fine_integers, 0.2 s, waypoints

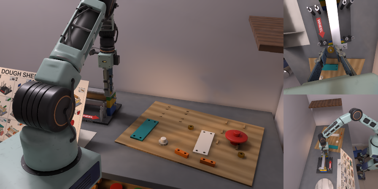R 594 209 950, 0 0 -100, 95 31 1, 31. Base. Camera -392 -474 1509, 80 41 -44, 47 -88 2
59419,20906,94992,18497,25372,88,3147,0,0,0

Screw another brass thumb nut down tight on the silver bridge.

59418,20905,94992,11815,29106,92,3150,-24,17,0
